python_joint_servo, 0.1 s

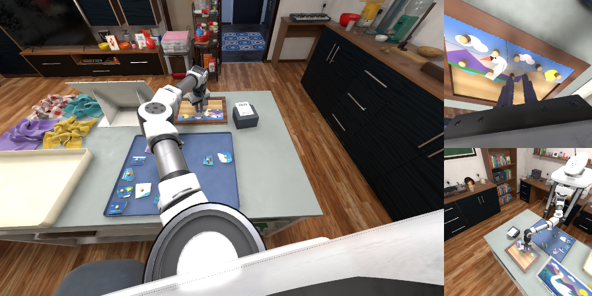R joints -21 93 103 53 91 75 121, 958 -32 59, 20 10 -97, -44 90 0, 19. Torso joints 627. Base. Camera 243 -16 610, 59 -13 -80, -21 -98 0
arm.servo_j([-0.370, 1.628, 1.791, 0.925, 1.590, 1.309, 2.105])
arm.gripper.move(0.019)
torso.move(0.627)
base.move(0.000, 0.000, 0.000)

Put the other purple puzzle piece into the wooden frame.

arm.servo_j([-0.498, 1.655, 1.773, 1.050, 1.546, 1.358, 2.027])
arm.gripper.move(0.024)
